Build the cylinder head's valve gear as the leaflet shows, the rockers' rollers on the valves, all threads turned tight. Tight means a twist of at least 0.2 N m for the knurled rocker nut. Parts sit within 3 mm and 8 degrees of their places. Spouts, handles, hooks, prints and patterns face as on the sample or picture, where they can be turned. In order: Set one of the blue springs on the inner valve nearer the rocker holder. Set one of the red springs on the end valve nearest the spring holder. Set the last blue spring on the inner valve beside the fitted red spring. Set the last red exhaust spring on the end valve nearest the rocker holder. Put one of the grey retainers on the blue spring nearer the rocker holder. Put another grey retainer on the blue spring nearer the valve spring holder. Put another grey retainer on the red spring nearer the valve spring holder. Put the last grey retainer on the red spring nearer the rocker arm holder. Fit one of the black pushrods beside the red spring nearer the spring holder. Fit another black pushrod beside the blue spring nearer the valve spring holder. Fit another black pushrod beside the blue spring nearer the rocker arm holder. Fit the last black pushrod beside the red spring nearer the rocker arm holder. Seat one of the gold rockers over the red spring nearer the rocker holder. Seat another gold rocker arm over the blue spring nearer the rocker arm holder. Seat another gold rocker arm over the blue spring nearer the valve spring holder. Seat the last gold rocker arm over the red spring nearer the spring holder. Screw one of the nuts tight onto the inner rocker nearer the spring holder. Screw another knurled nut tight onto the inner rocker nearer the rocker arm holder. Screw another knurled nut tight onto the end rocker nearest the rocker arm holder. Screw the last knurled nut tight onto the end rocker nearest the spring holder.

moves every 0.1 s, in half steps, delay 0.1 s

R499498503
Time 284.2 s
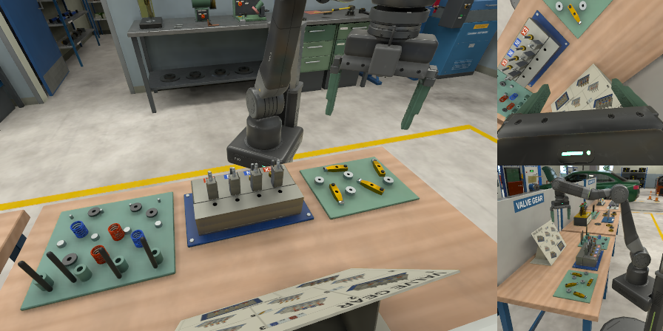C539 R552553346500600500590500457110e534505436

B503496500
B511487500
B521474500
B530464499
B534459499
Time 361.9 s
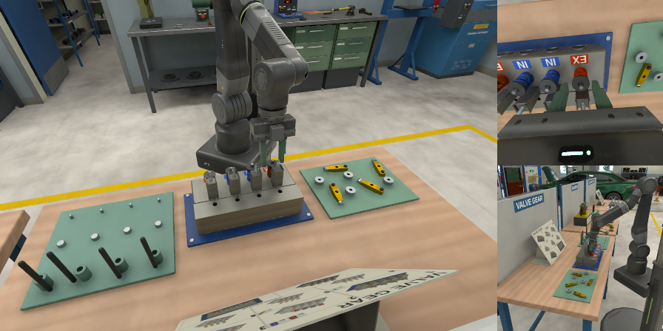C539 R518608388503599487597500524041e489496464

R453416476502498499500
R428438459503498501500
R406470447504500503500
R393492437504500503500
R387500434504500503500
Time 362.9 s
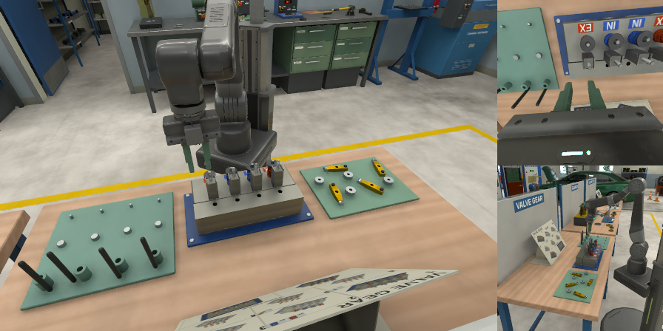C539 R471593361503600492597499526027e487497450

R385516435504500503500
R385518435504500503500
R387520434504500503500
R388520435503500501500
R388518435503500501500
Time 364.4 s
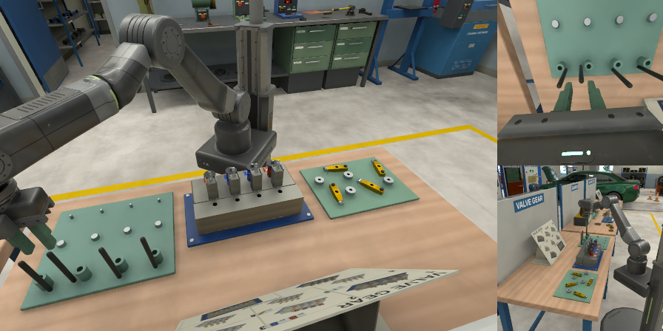C539 R401606320500600500596500527027e453531395

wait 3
R504498503
hold
hold
R501498502
hold
R502506504
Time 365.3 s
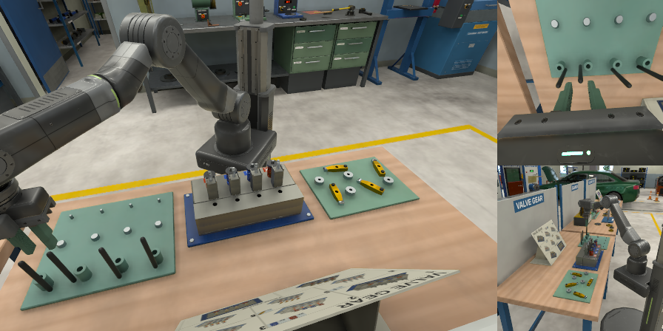C539 R401606320500600500596500527027e453531396

R504522503
R503536501
R503542501
R501540502
R501530502
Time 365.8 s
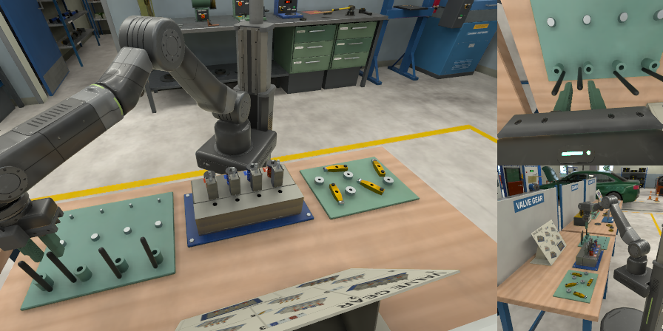C539 R402614320500600500596500527027e453532394

R501518502
hold
hold
R501498502500500500482
hold
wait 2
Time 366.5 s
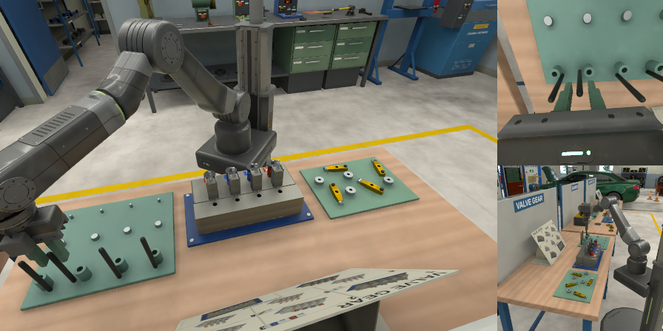C539 R402618320500600500596500527027e452533394

hold
hold
hold
hold
R501468502
R504434503
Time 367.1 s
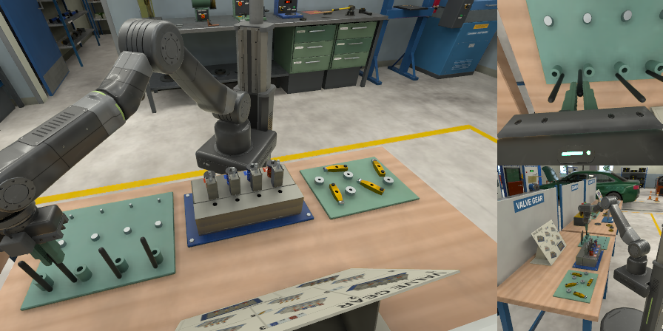C539 R402618320500600500596499527010e452533394

R512400507
R524386513
R540382523
R555390532
R564406536
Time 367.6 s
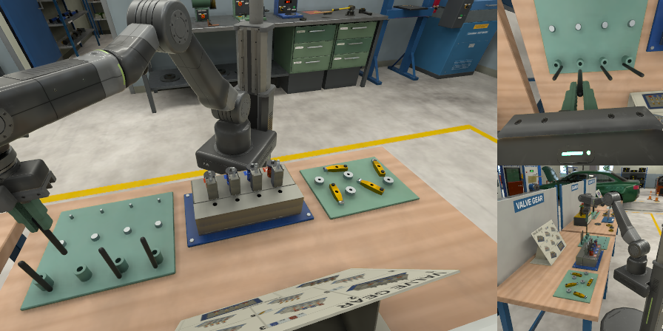C539 R408590324500600500596500527010e457525400

R571428538500502500500
R586456546
R603478555
R612488560
R613492562
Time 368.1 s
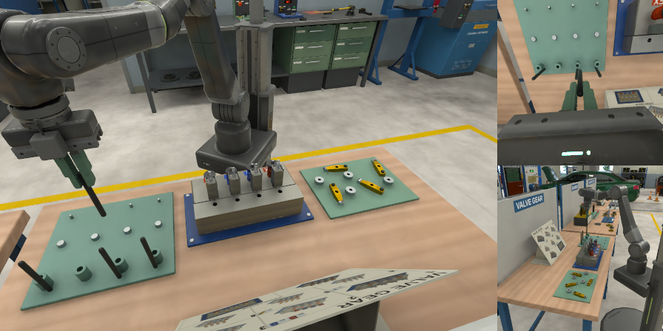C539 R431577336500600500596500526010e470510416

R613494562502502499500
R613492562
R613492562
R609492562499502498500
R599498555
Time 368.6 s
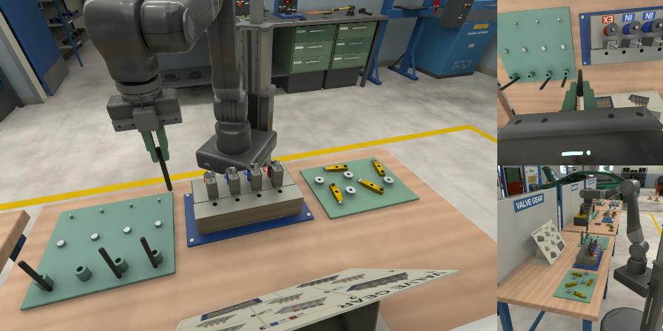C539 R461576352500600500597500525010e483500438

R586508548
R563536535
R539562522
R520566510
R510552507
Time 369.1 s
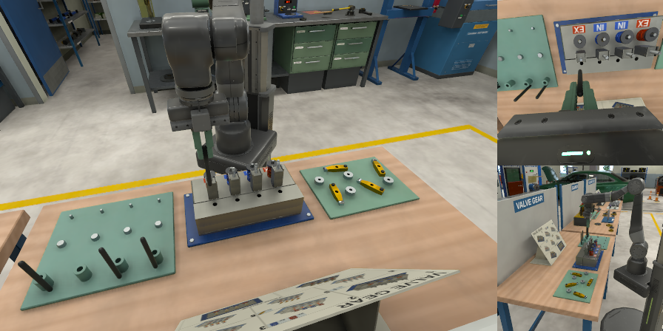C539 R479585361500600500597500525010e488497449

R504528505
hold
hold
R498498501
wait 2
R498498501
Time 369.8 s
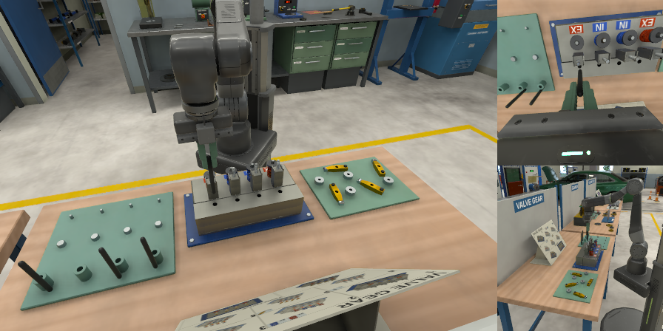C539 R480590362500600500597500525010e488498447

hold
R498500501
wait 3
R499520503
R499538503
R499542503
R500534500
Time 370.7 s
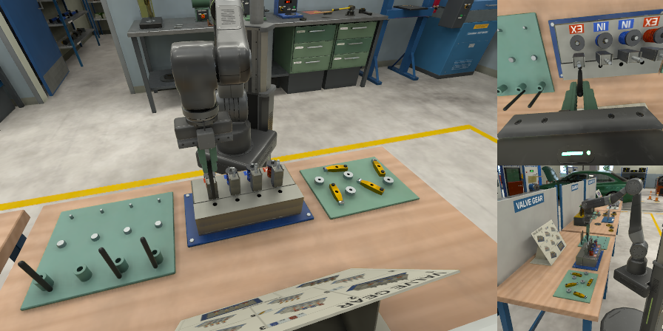C539 R479594362500600500597500525010e488498446

R501528502
R499526503
R499534503
R498546501
R501552502
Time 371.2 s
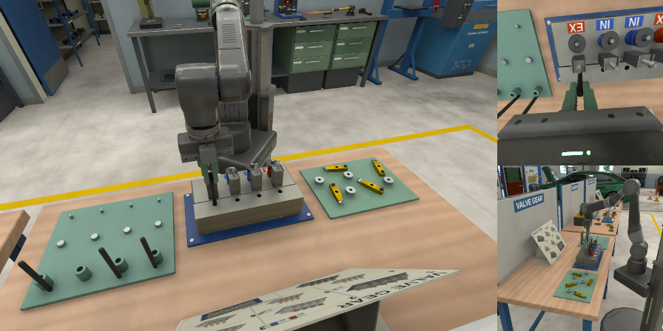C539 R479603362500600500597500525010e488499442

R501550502
R499538503
R499524503
R499512503
hold
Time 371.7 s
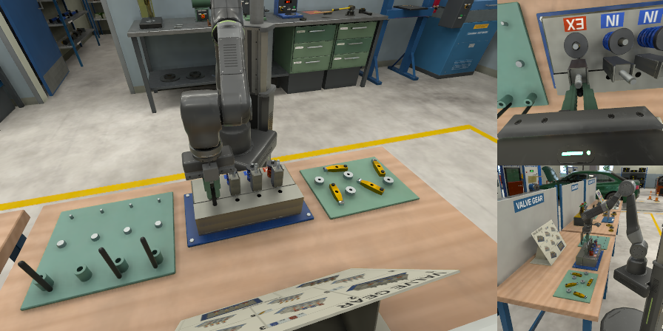C539 R479615362500600500597500525010e489501435

hold
R500498500500500500509
hold
hold
hold
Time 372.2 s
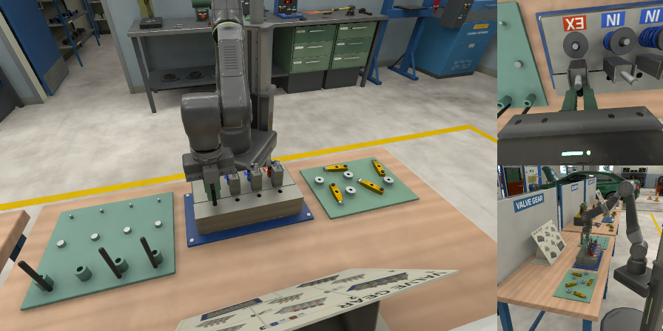C539 R479615361500600500597500525010e489501435

hold
hold
R499494503
R499470503
R496444500
